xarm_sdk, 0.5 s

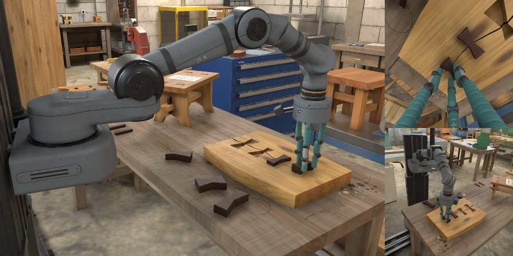R 706 4 70, 1 0 -100, -24 97 -1, 33. Base. Camera 72 -774 534, 32 88 -35, 94 -34 0
arm.set_servo_cartesian([705.9, 4.3, 70.2, -179.7, 0.6, -166.4])
arm.set_gripper_position(222)
base.move(0.0, 0.0, 0.0)

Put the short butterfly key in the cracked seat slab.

arm.set_servo_cartesian([705.9, 4.4, 57.5, -179.7, 0.6, -166.4])
arm.set_gripper_position(158)
base.move(0.0, 0.1, 0.0)
